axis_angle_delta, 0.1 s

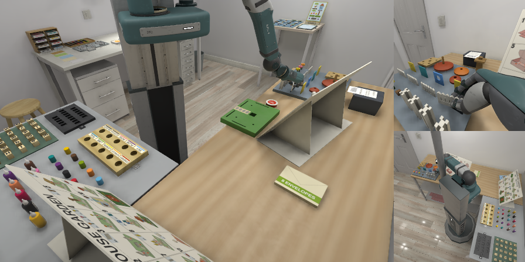R 111 699 859, -44 50 -75, 75 66 0, 1, tips 15 38 124, 24 53 125, 6 54 125. Base. Camera 890 -141 1357, -74 27 -62, 36 93 -2

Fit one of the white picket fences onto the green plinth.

position: 0.0 0.0 0.5; rotation: -0.25 0.07 0.97 0.1; gripper: 0.0; thumb: 0.1 0.6 -0.2; index: -0.1 -0.3 -0.1; middle: 0.0 -0.2 -0.1
base: 0.0 0.0 0.0
